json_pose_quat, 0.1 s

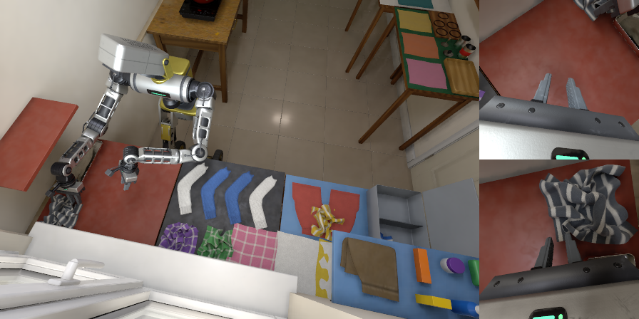R 665 -292 830, 46 2 -89, 11 -99 4, 24. L 544 -45 922, 43 -32 -85, -70 -71 -9, 31. Base. Camera 781 557 1980, -43 -9 -90, -24 97 2
{"right": {"position": [0.665, -0.292, 0.830], "rotation": [0.005, 0.969, 0.058, 0.239], "gripper": 0.024}, "left": {"position": [0.544, -0.045, 0.922], "rotation": [0.065, 0.884, -0.378, 0.268], "gripper": 0.031}, "base": [0.000, 0.000, 0.000]}

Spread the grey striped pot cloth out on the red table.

{"right": {"position": [0.674, -0.296, 0.816], "rotation": [-0.007, 0.974, 0.051, 0.220]}}
